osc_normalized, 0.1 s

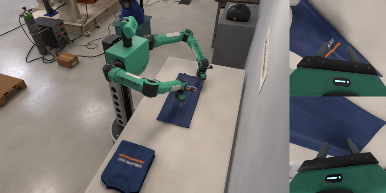R 524 32 102, -3 0 -100, 73 -68 -2, 64. L 557 367 103, -4 1 -100, 72 -69 -3, 63. Base. Camera 1110 -1150 1429, -46 57 -69, 81 58 -7

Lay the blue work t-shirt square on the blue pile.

[-0.070, 0.063, -0.008, -0.008, -0.004, -0.083, -0.17, 0.005, -0.069, -0.009, -0.004, -0.006, -0.086, -0.14, 0.000, 0.000, 0.000]
